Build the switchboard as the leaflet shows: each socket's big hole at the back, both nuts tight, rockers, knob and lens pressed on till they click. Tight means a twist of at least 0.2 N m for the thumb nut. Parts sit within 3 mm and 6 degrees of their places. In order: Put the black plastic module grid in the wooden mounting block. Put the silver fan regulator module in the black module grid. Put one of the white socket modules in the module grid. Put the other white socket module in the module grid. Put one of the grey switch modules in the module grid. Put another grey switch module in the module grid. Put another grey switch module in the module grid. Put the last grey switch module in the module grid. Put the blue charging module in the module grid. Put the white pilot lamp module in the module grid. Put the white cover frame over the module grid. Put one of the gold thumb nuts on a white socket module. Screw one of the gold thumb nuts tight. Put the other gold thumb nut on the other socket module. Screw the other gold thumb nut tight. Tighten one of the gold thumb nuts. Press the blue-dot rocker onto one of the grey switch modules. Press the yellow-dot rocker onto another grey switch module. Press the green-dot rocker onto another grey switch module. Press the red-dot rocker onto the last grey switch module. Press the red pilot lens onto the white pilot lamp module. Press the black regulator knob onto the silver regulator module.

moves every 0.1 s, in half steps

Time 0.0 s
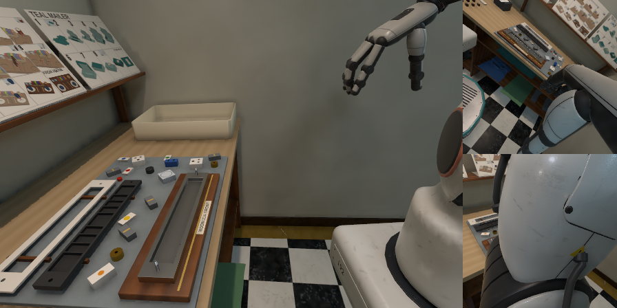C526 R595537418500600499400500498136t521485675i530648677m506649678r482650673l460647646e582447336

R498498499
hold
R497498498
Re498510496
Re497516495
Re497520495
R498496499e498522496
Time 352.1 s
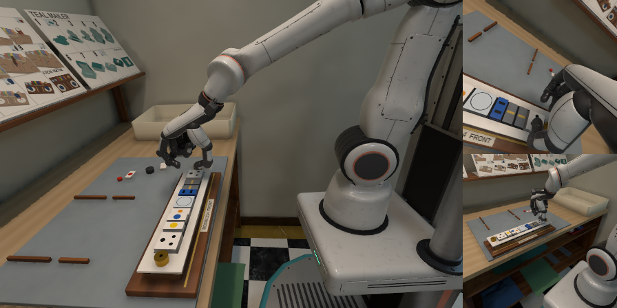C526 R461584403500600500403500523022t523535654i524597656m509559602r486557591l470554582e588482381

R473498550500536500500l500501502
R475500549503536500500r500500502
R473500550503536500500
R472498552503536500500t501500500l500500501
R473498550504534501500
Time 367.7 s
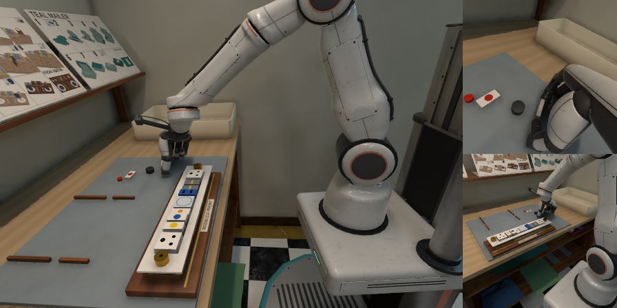C526 R430604443472596493475500597025t524535655i523599656m509562605r486557594l470555584e543486393

hold
R501500498t500501500i500499500
Rt500500499i501498499m500500499r500500499
Rt500502499i501496499m500500496r500500496l501501497
Rm500500495l501501496
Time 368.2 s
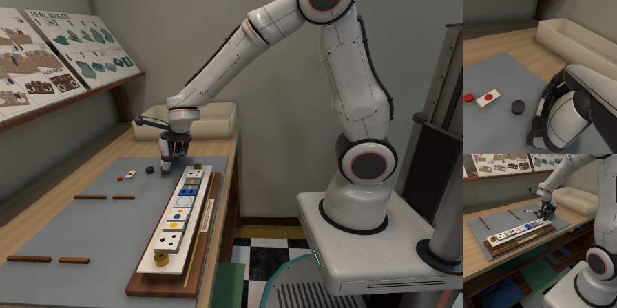C526 R430605442472596493475500597021t524537654i524597656m509562602r486557591l470556582e543486393

Rt500503499m500500495r500500496
R502496501m500500495r500500496l501501497
R502490501m500500496r500500496l500501497
R500484500t500502500m500500496r500501496l500501497
R500480500t500501500i500498499m500501498
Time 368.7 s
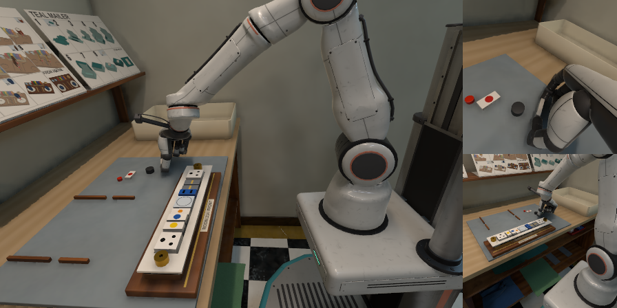C526 R429602442472596493475500597021t524537654i524597656m509562595r486558585l470557577e544486393

R500478500m500501500r499502499
R502474501501500496500
R500478500503500490500i500498500m500500501r500501501l500500501
R498484499504500485500
R498490499504500478500
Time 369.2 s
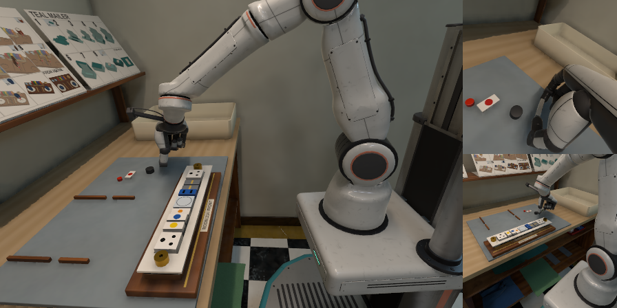C526 R430597443480598495475500597022t524537654i524597656m509562596r486559586l469558578e544486393

R498490499505498474500
R498494499508498471500t500503499i500497499
R497494498509500466500r499500499l501500499
R497496498508500463500m500500499r499500498
R496498499508500463500t501504500i501496499m500500498r500501497l501500498
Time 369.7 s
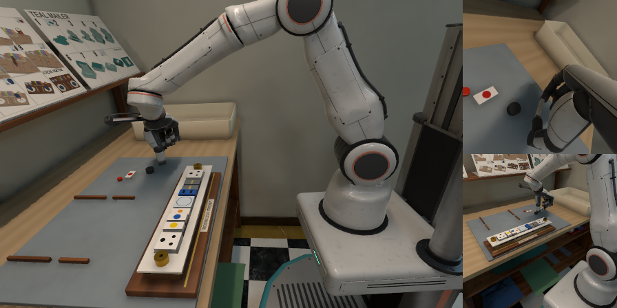C526 R430596443507600502475500597021t524537654i524597656m509562595r486559585l469558577e532490393

R496500499510500465500m500501497l500501498
R498502499510500465500r500501498
R498502499510498465500t500504499m500500498l500500499
R497502500508498463500
R497504500508500463500
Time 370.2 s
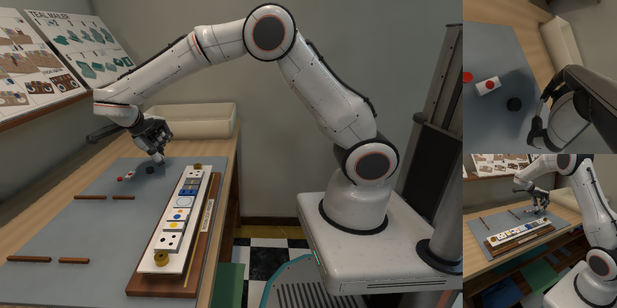C526 R431596443542590511475500597021t524537655i524596656m509563592r486560582l469558575e516501393

R498506499510500465500
R498506499510500465500
R500506500508500463500
R499510502508500463500
R499512502510500465500
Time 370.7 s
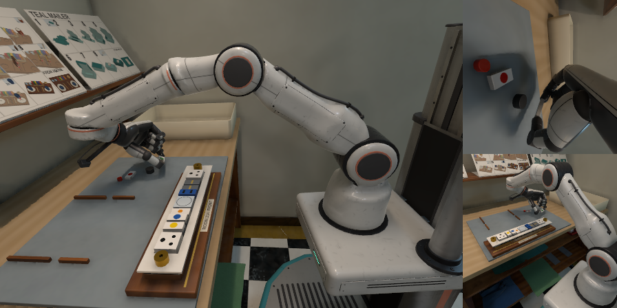C526 R432597443566573517475501597021t524537655i524596656m509563592r486560582l469558574e500517392

R502514501509500466500
R502514501508500471500
R502516501506500479500
R503518500503500490500
R504518501502498494500t501503499i500497499
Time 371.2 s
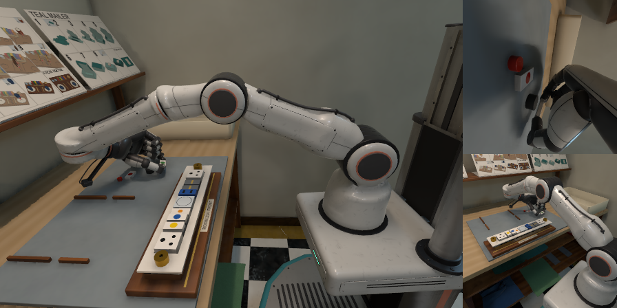C526 R432601443580556520476500597021t524537655i524596656m509563592r486560582l469558574e492532392

R502518501t501502499i500498499m500500502r500500501l501500501
R502512501m500500503r500500502l501499502
R502502501m500500503r500499502
Rm500500502r500499502l501499502
hold
Rt501502500
Rt500501500i500499500r500500499l500500499
Rt500499500i500501500m500500499
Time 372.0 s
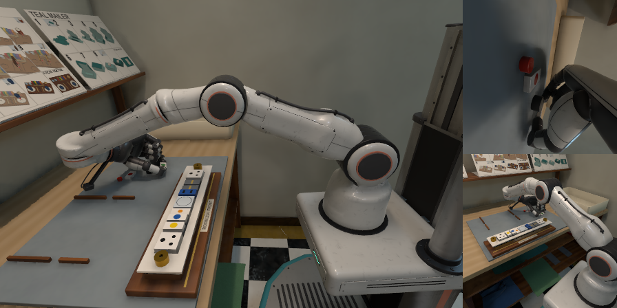C526 R432602443581555521475500597022t523537654i524597656m509563595r486559585l470557577e491534392

Ri500502500
Rt500498500i500502500
Rt500497500i500503500
Rt500496500i500503500
Rt500496500i499504500
hold
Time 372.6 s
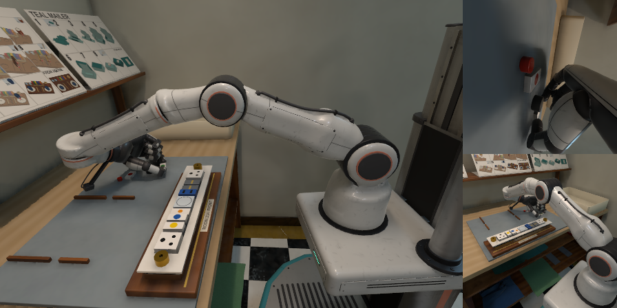C526 R432603443581555521475500597028t522532654i524600656m509563595r486558584l469557576e491534392

hold
Ri500499500
hold
Rt500499501
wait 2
R503482500
R503466500500500503500t501500500
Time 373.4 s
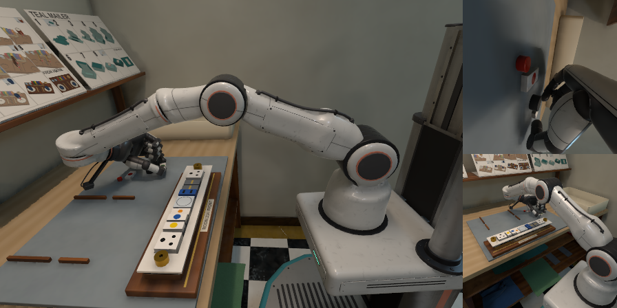C526 R432600443581555521475500597030t522531655i523601656m509563595r486559584l469557576e491533392

R502458501497500513500m500499504r500499503l500500502
R504464501494500521500m500499507r500501505
R506466502492500529500m500500508r499500505l500500502
R507470501491500534500m500500506r499500504l500500502
R509470502492502537500r500500503l500500502
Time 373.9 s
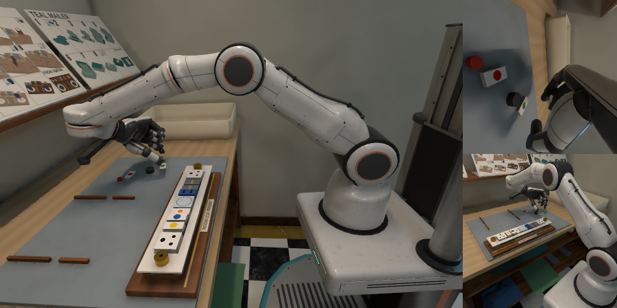C526 R433593443565574517475500597029t523531655i523601656m509562604r485558590l469557580e501517392

R509476502492502537500r500500503l501500502
R507478501490500538500r500499502l501500502
R507478501490500538500m500500501r500499502l501500502
R509478502492500537500l500500502
R510480503492500537500l500500502
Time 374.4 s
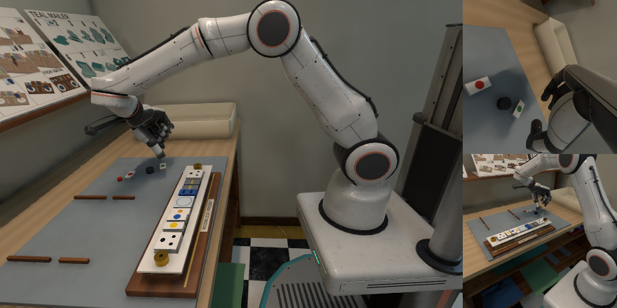C526 R433589443537592510475500597029t523531655i523601656m509562605r486557594l469556583e518499393

R509480502490500538500l500499502
R509480502490500538500l501499501
R510480503492500537500
R510482500492500532500
R507488501494502523500
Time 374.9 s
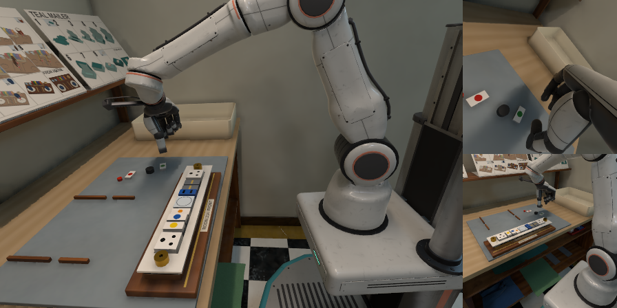C526 R433585443506600502475500597029t523531655i523601656m509562605r486557594l470556584e537488392

R506492499495502516500
R504494501498500509500
hold
hold
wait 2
R488508496
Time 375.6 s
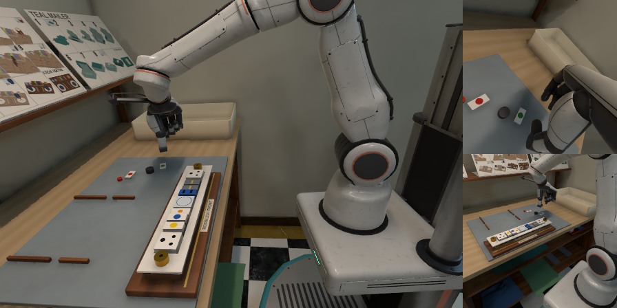C526 R433584443500600500475500597029t523531655i523601656m509562605r486557594l470556584e542486392

R478520493
R482542494500498500500
R494556498
R500556500
R503542500
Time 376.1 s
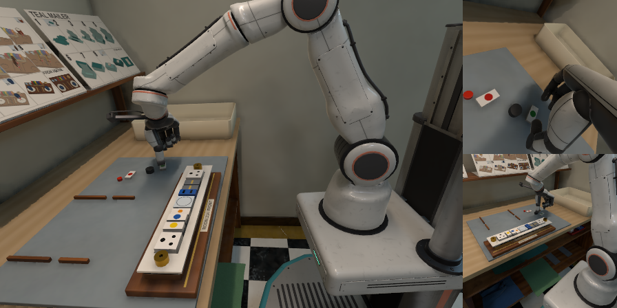C526 R429597442501600500474500597029t523531655i523601656m509562605r486557594l470556584e535489393

R503522500
hold
hold
hold
R503508500499500502500
R504518501
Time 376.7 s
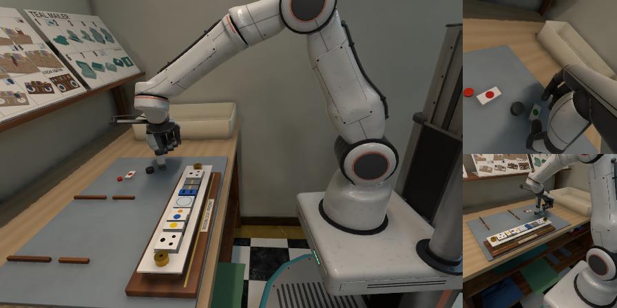C526 R429599442500600500474500597029t523531655i523601656m509562605r486557594l470556584e534489393

R504522501
R503520500
R503516500
R503510500
hold
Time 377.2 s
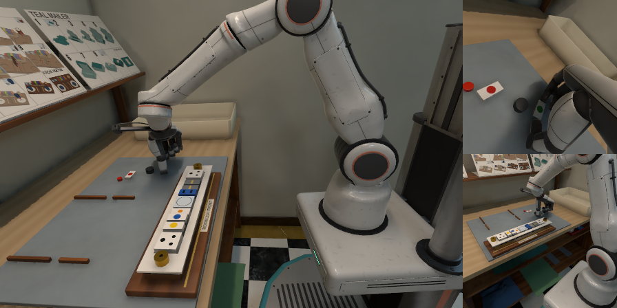C526 R430604442500600500474500597029t523531655i523601656m509562605r486557594l470556584e532490394

hold
Rt500506500i500498501
Rt501508500i501496501
Ri501495500
Ri501495500
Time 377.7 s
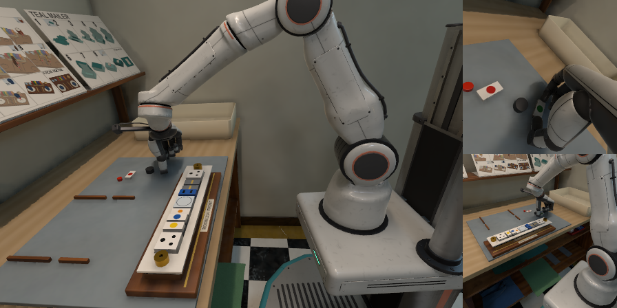C526 R430604442500600500474500597020t524538655i524598657m509562605r486557594l470556584e532490394

Rt500498500i500499500
Rt500500499i500497499m500500497r500500497l500500498
Rt500502499m500499495r500500496l501500496
Rt500504499i500496499r500500496l501501496
R500500500m500500495r500500496l501501496
Rm500500495r500500496l501501497
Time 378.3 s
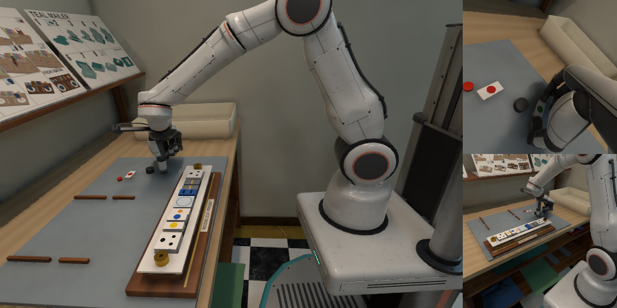C526 R430604442500600500474500597020t524538654i524596656m509561599r486557588l470557579e532490394

R503496500m500500496r500501496l500501497
R503492500m500500496r500501496l500501497
R500486500m500501496r500501496l500501497
R500480500
R502474501i501496499m500502498r499502498
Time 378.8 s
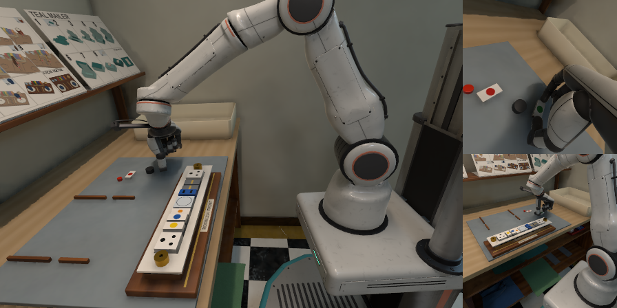C526 R430602442500600500474500597020t524538654i524596656m509562593r486558583l470558575e533490393

R502470501
R503460500
R502452497
R505440494500496500500
R511436486500490500500
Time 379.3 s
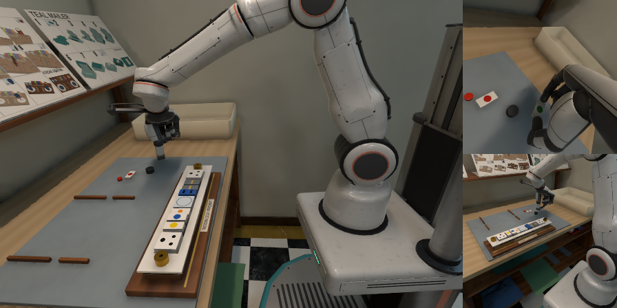C526 R430589441500600500472500596021t524538654i524596656m509563592r486560582l469558574e538488392

R522452472500478500500
R531474461500468500500
R536490454500466500500
R536496454500466500500
R536498454498464499500
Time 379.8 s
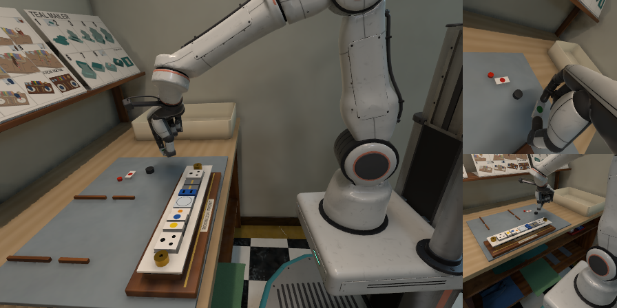C526 R439584430500600501445499584021t524538654i524596656m509563592r486560582l469558574e554482388

R535498456497464500500
R535498456497464500500
R536498454497466500500
R536498454499466502500
R535498456500464500500
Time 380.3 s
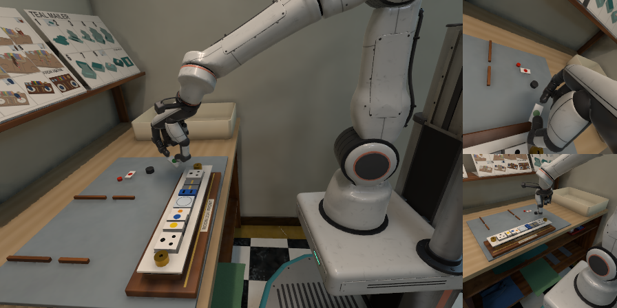C526 R447584419499600501423499564019t524539654i525594656m509563592r486560582l469558574e570481385

R533498455498464499500t500503499i500497499r500501499
R533500455497466500500t500502500
R535500456496466499500t500499501i500499501m500498514r500497512l501497510
R536500454497464498500t500502501i500497501
R533500455498464499500t500503501i500497501
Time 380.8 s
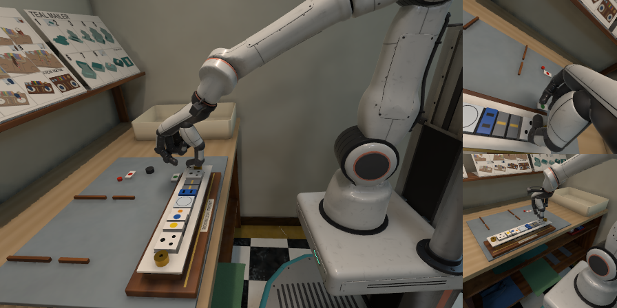C526 R457584405500600501405500531012t524542654i525590656m509561604r486557593l470555584e584481383

R533500455497464500500t500504500i500496500
R529500459496468499500t500504500i500495500
R524504466496474499500
R516516477496482499500t500503500i500495500
R509524489t500503500i500495500
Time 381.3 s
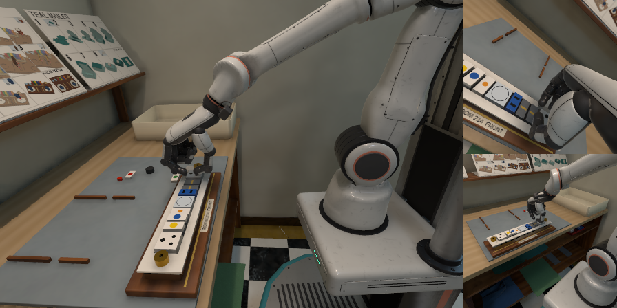C526 R464586396500600501400500507004t524547655i525583657m509561605r486557594l470555584e591483381

R502518497498498499500t500503500i500495500
Rt500504500i500495500
Rt500504500i500495500
Rt500504500i500495500
Rt500504500i500495500
